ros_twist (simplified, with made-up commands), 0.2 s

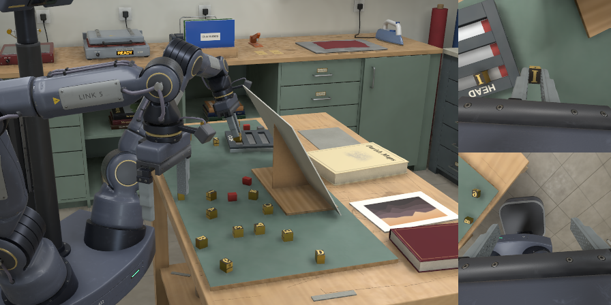R 416 -160 1127, 0 0 -100, 0 -100 0, 110. L 165 691 956, 32 5 -95, 17 -99 1, 17. Base. Camera 930 -982 1587, -40 84 -36, 90 43 0

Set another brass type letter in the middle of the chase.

right_twist: {linear: {x: 0.000, y: 0.000, z: 0.000}, angular: {x: 0.00, y: 0.00, z: 0.00}}
right_gripper: {position: 0.110}
left_twist: {linear: {x: -0.037, y: 0.282, z: -0.017}, angular: {x: 0.01, y: -0.04, z: 0.79}}
left_gripper: {position: 0.000}
cmd_vel: {linear: {x: 0.000, y: 0.000}, angular: {z: 0.00}}
